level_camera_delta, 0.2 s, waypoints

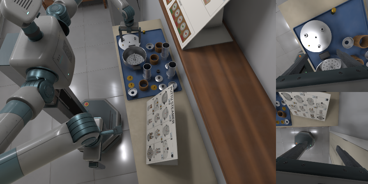R -163 734 142, 0 100 0, 1 0 -100, 128. L -95 1093 1036, 0 100 -1, 100 0 -9, 128. Base. Camera 1209, -3 88 47, 100 4 0

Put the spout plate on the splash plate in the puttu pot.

R500500500 L486516567500487500500 B500500500
